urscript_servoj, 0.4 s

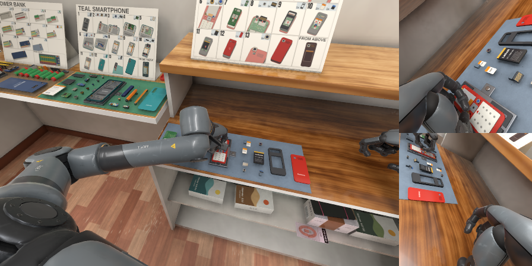R joints 32 61 -13 93 87 -78 -33, 608 -330 83, 0 0 -100, 59 81 0, 25, tips 17 18 107, 27 75 109, 6 44 75, -13 40 66. L joints 27 56 -44 129 30 -76 55, 522 134 16, -1 -1 -100, -98 19 1, 0, tips 17 -38 108, 25 -54 110, 6 -44 68, -13 -42 61. Torso joints 531. Base. Camera 125 31 506, 65 27 -71, 39 -92 0
servoj([0.5562, 1.0607, -0.2317, 1.6291, 1.5263, -1.3662, -0.5741]) # right
rq_move(188) # right
set_thumb([0.017, 0.018, 0.107]) # right
set_index([0.027, 0.075, 0.109]) # right
set_middle([0.006, 0.044, 0.075]) # right
set_ring([-0.013, 0.040, 0.066]) # right
servoj([0.4757, 0.9750, -0.7624, 2.2484, 0.5299, -1.3194, 0.9595]) # left
rq_move(255) # left
set_thumb([0.017, -0.038, 0.108]) # left
set_index([0.025, -0.054, 0.110]) # left
set_middle([0.006, -0.044, 0.068]) # left
set_ring([-0.013, -0.042, 0.061]) # left
set_torso([0.531])
set_base([0.000, 0.000, 0.0000])

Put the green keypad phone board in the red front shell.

rq_move(187) # right
set_thumb([0.017, 0.018, 0.108]) # right
set_index([0.026, 0.075, 0.109]) # right
set_middle([0.006, 0.044, 0.074]) # right
set_ring([-0.013, 0.040, 0.067]) # right
set_thumb([0.017, -0.035, 0.108]) # left
set_index([0.025, -0.058, 0.109]) # left
set_middle([0.006, -0.044, 0.072]) # left
set_ring([-0.013, -0.041, 0.064]) # left
set_base([0.000, 0.000, 0.0001])
